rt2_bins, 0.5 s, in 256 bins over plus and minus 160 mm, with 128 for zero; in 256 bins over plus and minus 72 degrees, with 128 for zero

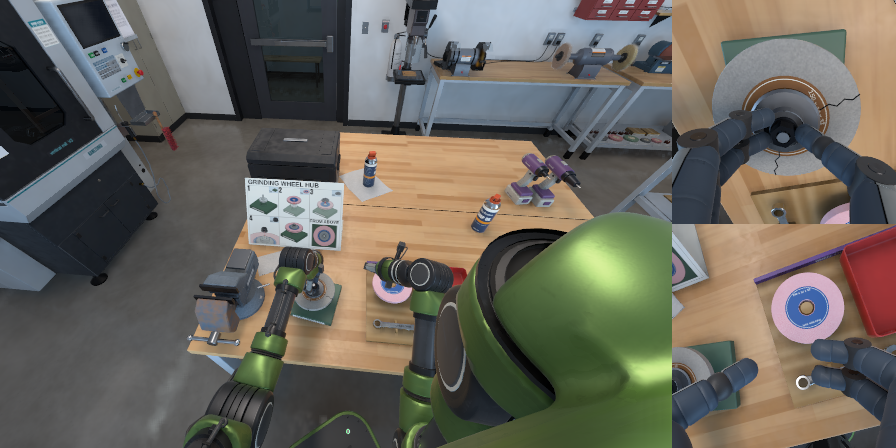R 389 -380 1148, 36 -28 -89, -73 -68 -8, 40, tips 0 -28 129, 12 28 131, -12 28 131. L 529 -185 1040, -3 4 -100, 58 -81 -5, 19, tips 0 18 144, 12 -16 147, -12 -19 147. Base. Camera 102 -40 1836, 59 -33 -74, -49 -87 0

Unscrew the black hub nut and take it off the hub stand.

0 128 128 128 128 128 128 173 128 128 128 128 128 128 128 128 128 127 128 127 129 128 27 205 128 136 131 128 121 129 128 122 129 128 128 128
